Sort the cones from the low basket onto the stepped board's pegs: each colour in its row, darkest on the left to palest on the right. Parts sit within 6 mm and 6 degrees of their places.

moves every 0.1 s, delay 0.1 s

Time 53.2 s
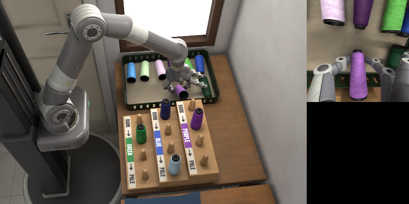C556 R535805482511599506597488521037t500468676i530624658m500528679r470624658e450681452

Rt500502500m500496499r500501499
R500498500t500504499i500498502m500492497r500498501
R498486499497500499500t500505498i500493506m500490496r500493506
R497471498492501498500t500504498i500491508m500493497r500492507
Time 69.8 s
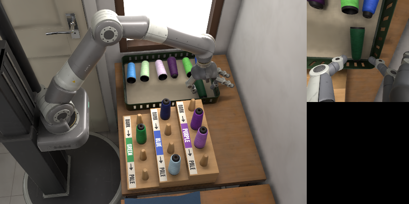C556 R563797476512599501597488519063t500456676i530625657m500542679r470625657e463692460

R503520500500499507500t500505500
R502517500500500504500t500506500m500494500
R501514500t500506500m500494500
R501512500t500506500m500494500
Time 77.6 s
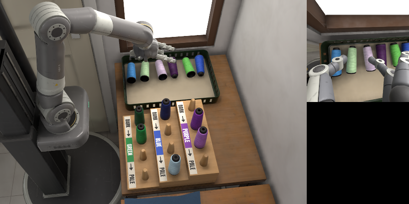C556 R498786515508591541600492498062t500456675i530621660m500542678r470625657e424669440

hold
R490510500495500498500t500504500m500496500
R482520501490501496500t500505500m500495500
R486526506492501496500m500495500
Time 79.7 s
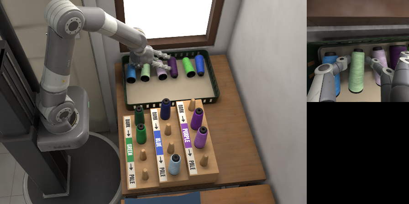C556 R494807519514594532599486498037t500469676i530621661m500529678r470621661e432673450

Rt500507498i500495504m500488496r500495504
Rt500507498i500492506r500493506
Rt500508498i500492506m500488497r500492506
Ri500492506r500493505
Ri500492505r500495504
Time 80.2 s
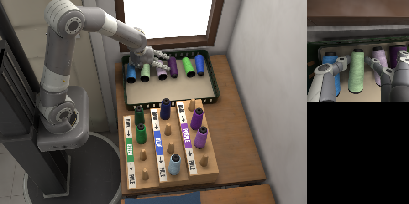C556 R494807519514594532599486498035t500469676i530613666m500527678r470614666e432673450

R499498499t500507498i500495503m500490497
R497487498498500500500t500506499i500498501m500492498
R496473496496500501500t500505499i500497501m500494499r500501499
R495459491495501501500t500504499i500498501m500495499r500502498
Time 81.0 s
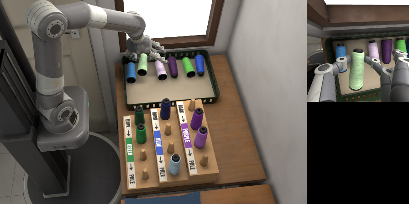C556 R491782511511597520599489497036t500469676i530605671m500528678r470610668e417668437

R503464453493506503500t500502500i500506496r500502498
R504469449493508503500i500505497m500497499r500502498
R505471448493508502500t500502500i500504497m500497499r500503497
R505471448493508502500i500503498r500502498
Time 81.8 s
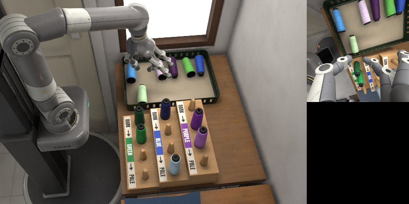C556 R494756469507600502597493478030t500471675i530614665m500524677r470615665e404667422

R506487442493508503500i500510492m500497501
R506491441494508504500m500496501
R506495441494508504500t500505500m500495500
R506498446494507503500t500506500m500494500
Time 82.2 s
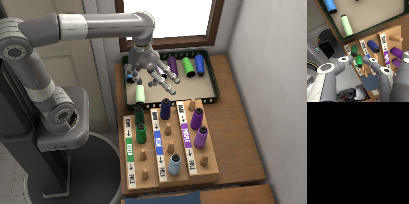C556 R496749440501600492594496465023t500475676i530624657m500521678r470624657e401667419

R503499469496504502500t500506500m500494500
R501500491t500505500m500494500
Rt500506500m500494500
R500500500500500500500t500506500m500494500
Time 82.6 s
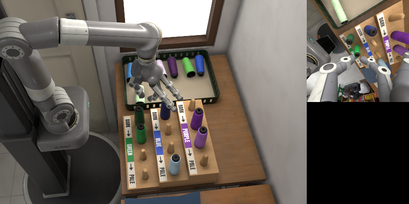C556 R497748429499599488592497461011t500481676i530624657m500515678r470625657e402667420

Rt500506500m500494500
Rt500506500m500495500
R500494500t500493500m500509500
R500482501t500483500m500519500
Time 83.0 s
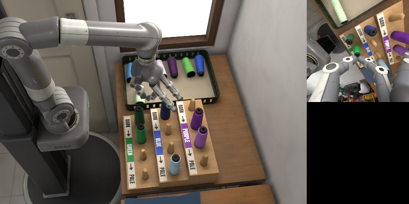C556 R497748429499599488592497461000t500487676i530624657m500509679r470625657e402667420

R498483509501498500500t500475499m500527499
R495503525501494500500t500472500m500529500
R493524537502491500500
R493537541502490499500t500487500m500512500
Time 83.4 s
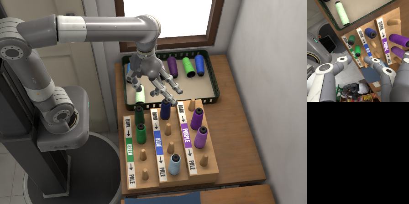C556 R496746437499599489594497466051t500463676i530625657m500537679r470625657e401667420

R493541540503490499500
R492542541503490499500
R492542542503490499500
R492542541504490499500
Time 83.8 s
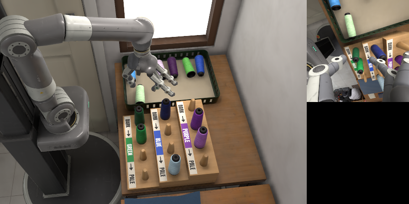C556 R493762453501600492598497480067t500454676i530625657m500544678r470625657e404667422

R493542540504490500500
R493542541503490500500
R493538537503491499500
R494531530503493499500
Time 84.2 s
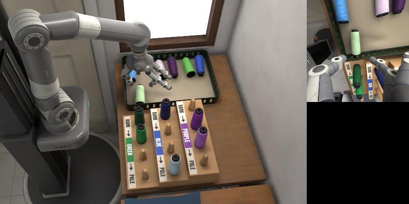C556 R490783473502600496600498497067t500454676i530625657m500544678r470625657e414667432

R496522521503495500500
R498513513502497500500
R499506506
R499502501501499500500
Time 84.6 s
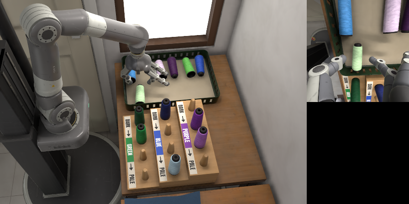C556 R488791481502600499600498503067t500454676i530625657m500544678r470625657e418668436

R500501500
hold
hold
R501509499t500505500m500495500
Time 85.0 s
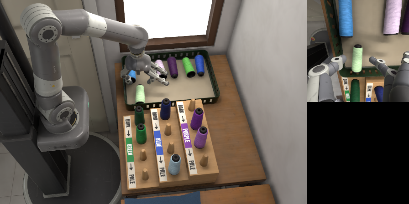C556 R488792482502600499600498504067t500454676i530625657m500544678r470625657e418668436

R501518499501501501500
R501521500501501502500t500505500m500495500
R501520499t500505500m500494500
R501518499t500506500m500494500
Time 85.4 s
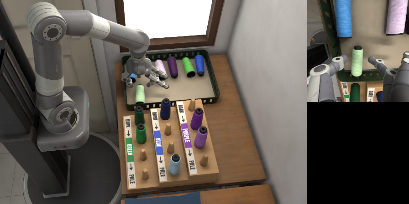C556 R488799481500600500600500503059t500458676i530625657m500540678r470625657e423669440

R500516500m500494500
R500513500t500506500m500494500
R500511500t500506500m500494500
R500506500t500506500m500494500
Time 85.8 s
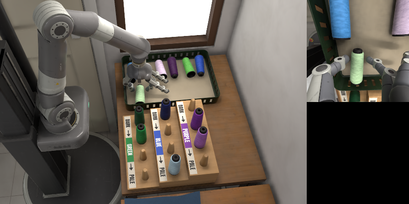C556 R489806481500600500600500503046t500464676i530625657m500533679r470625657e427670443

Rt500506500m500494500
Rt500506500m500494500
Rt500501500m500498500
Rt500503499i500499501m500494498r500499501
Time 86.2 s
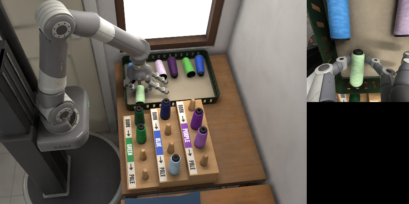C556 R488807481501600500600499503036t500469677i530625657m500528679r470625657e427670443

Rt500506498i500496503m500490497r500496503
R500498500t500508497i500493506m500488496r500492507
R500486499496500500500t500506498i500493506m500491497r500492507
R500471498492500500500t500505499i500492506m500493498r500492506
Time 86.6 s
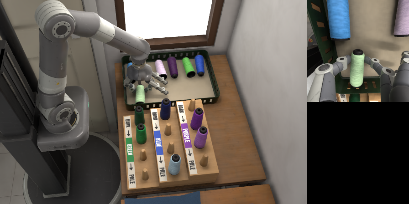C556 R488806481500600499600500503035t500469676i530620661m500527678r470620661e426670443

R500455497489500500500t500504499i500492506m500494498r500494505
R500443494486500500500t500503499m500495498r500497502
R500438493486502500500i500495503m500496499r500497502
R501437493488504500500t500503499i500498501r500500499
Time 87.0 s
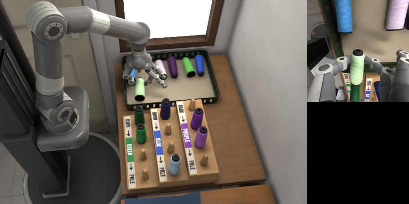C556 R488789479501599485600500503035t500469676i530612667m500527678r470614666e420669439

R501436492492507501500r500500499
R501438489496510501500i500502499m500496499r500500499
R504446475498512501500t500502499i500503498
R506457460498513501500r500501500
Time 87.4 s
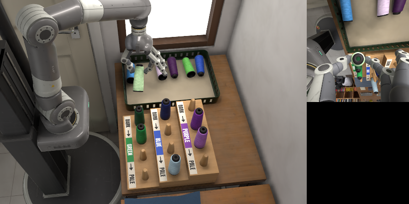C556 R489761475499597474600499493036t500469676i530610668m500528678r470612666e415667434

R507473448498513501500i500502498r500502499
R507487440498512501500r500502499
R508495437498511501500t500502500i500502499r500501499
R508499436498510501500i500502499
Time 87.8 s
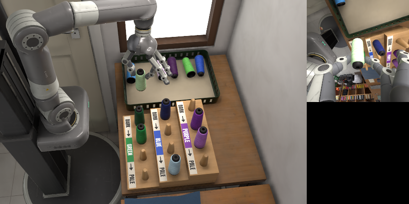C556 R492748450492596474596500472036t500469676i530613666m500528678r470614666e408667426

R508500436498510500500r500501499
R508500437498510500500e500500493
R508500436498510501500e504500495
R508500437499510501500
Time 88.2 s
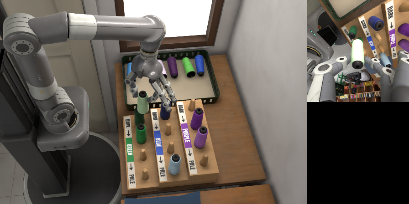C556 R495748425488596474591500459036t500468676i530615665m500528678r470614665e407667423

R508502437498511500500
R509506438498511500500
R508516441498511500500
R508524445498510500500
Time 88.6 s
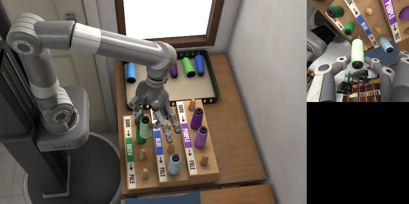C556 R498749397483595475583501445036t500468676i530615665m500528678r470615665e413667425

R506528457498509500500
R504528471499507500500
R502521484499504499500
R501512493499502499500
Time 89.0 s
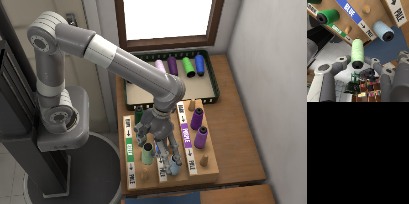C556 R500762377477595477574501433036t500469676i530615665m500528678r470615665e428669428

R501505498
hold
hold
hold
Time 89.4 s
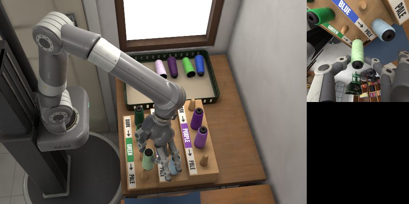C556 R501764376478595477573500432036t500468676i530615665m500528678r470615665e429669429

R493502494499500499500t500504499i500498501m500494498r500499501
R487506487498500498500t500505499i500496503m500493498r500495504
R490509490i500494504r500494504
R497512497i500493504r500492505
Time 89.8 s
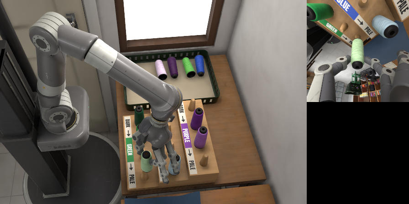C556 R497766372480595475573498432035t500469676i530612667m500527678r470613666e426669427

R501518501500500500500i500495503r500493504
R500523500i500495503r500494503
R500528500
R500530500i500496502r500498502
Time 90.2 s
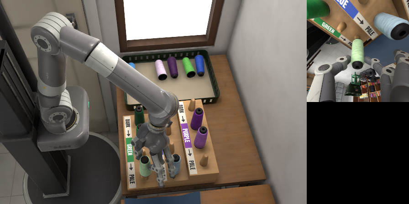C556 R497773372480595475573498432035t500469676i530607670m500527678r470605671e429669428

R500525500
R500517500
R500508500
hold
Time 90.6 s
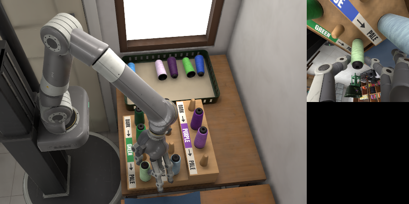C556 R497785372480595475573498432035t500469676i530602672m500527678r470604672e435671429

hold
hold
R500499500t500502499m500497499
R500496500t500499500m500499500
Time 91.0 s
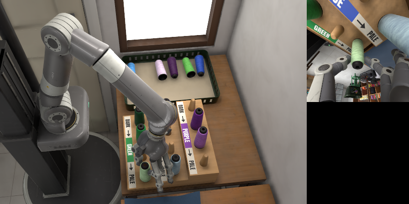C556 R497785372480595475573498432035t500469676i530602672m500527678r470603673e435671429

R500484500t500498500m500502500
R500470501501499500500t500497500m500503500
R499456505502496497500t500496500m500504500
R499449511504493495500t500493500i500506496m500508500r500506496
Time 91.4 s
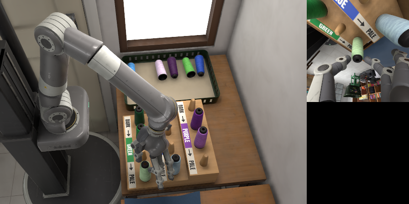C556 R497773373483595476575497434041t500466676i530602672m500530678r470603673e425669427

R500456530506490494500t500489500i500513492m500512500r500513491
R502471548506488493500t500491500i500515491r500515490
R503485558506488494500i500512492r500514489
R502495562507488495500i500510492r500510492
